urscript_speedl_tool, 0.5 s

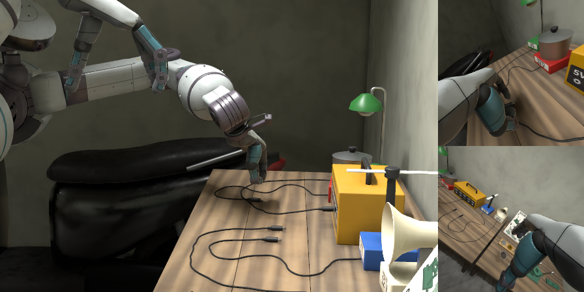R -172 130 1057, 0 100 0, 100 0 1, 119, tips 21 -14 152, 30 130 154, 6 130 155. L 114 488 1709, 17 98 -7, -26 -3 -97, 12, tips 25 -35 133, 26 -81 135, 9 -55 93. Base. Camera 558, 0 22 98, 100 0 0

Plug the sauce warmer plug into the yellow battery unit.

speedl(in_tool([0.000, 0.000, 0.000, 0.00, 0.00, 0.00]), a=5) # right
rq_move(0) # right
set_thumb([0.000, 0.000, 0.000]) # right
set_index([0.000, 0.000, 0.000]) # right
set_middle([0.000, 0.000, 0.000]) # right
speedl(in_tool([-0.114, -0.070, 0.047, 0.02, -0.01, 0.19]), a=5) # left
rq_move(229) # left
set_thumb([0.000, 0.000, 0.000]) # left
set_index([0.000, 0.000, 0.000]) # left
set_middle([0.000, 0.000, 0.000]) # left
set_base([0.000, 0.000, 0.000])
